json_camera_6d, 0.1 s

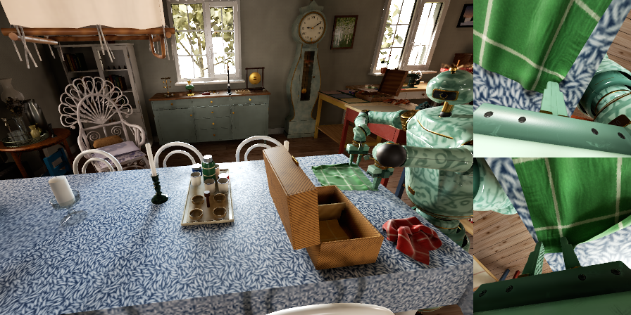R 726 35 1376, 3 90 44, -100 -1 10, 31. L 720 151 1158, 2 90 44, 98 -10 16, 0. Base. Camera 683, -3 -90 -44
{"right": {"position": [0.726, 0.035, 1.376], "rotation": [-0.091, 0.444, -0.891, -0.995, -0.012, 0.095], "gripper": 0.031}, "left": {"position": [0.720, 0.151, 1.158], "rotation": [-0.184, -0.434, 0.882, 0.983, -0.099, 0.157], "gripper": 0.000}, "base": [0.000, 0.000, 0.000]}

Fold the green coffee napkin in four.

{"right": {"position": [0.725, 0.036, 1.377], "rotation": [-0.088, 0.444, -0.891, -0.996, -0.013, 0.092], "gripper": 0.031}, "left": {"position": [0.720, 0.154, 1.159], "rotation": [-0.185, -0.434, 0.882, 0.983, -0.098, 0.158], "gripper": 0.000}, "base": [0.000, 0.000, 0.000]}
